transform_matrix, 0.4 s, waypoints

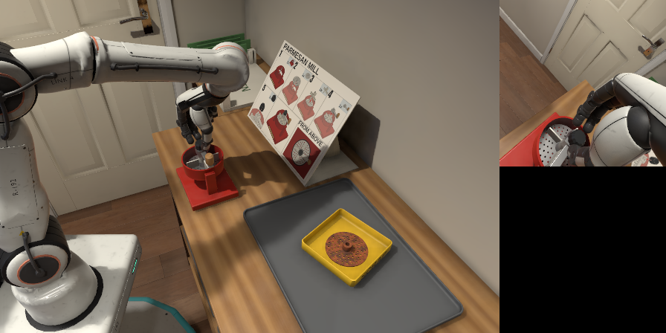R 349 366 170, 0 1 -100, -66 75 1, 31, tips 21 40 176, 34 93 178, 9 93 178, -14 57 94, -31 55 85. Camera 528 -448 786, -4 75 -66, 100 2 -4
matrix: -0.748 -0.663 0.000 0.349 -0.663 0.748 0.007 0.366 -0.005 0.005 -1.000 0.170; gripper: 0.031; thumb: 0.021 0.040 0.176; index: 0.034 0.093 0.178; middle: 0.009 0.093 0.178; ring: -0.014 0.057 0.094; little: -0.031 0.055 0.085

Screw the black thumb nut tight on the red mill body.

matrix: -0.666 -0.746 -0.010 0.350 -0.746 0.666 -0.002 0.366 0.008 0.007 -1.000 0.168; middle: 0.009 0.092 0.178; ring: -0.014 0.057 0.093; little: -0.030 0.055 0.085
